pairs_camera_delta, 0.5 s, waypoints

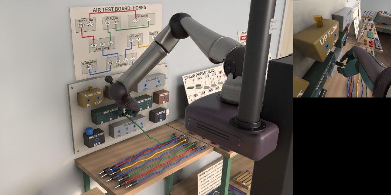R -106 75 1381, -35 65 67, 75 -23 62, 9, tips 15 30 124, 16 64 126, 7 44 70, -10 41 63, -22 40 57. Base. Camera 1604, 0 -94 -35

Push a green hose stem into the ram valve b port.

position x=+1 y=+2 z=-2 rotation rx=+2.6 ry=-0.6 rz=+2.6 grip=+1 thumb thumb_x=+1 thumb_y=+0 thumb_z=+0 index index_x=+0 index_y=+0 index_z=+0 middle middle_x=-1 middle_y=+0 middle_z=+4 ring ring_x=+0 ring_y=-1 ring_z=+3 little little_x=+1 little_y=-1 little_z=+3 | base forward=+0 left=+0 turn_left=+0.0
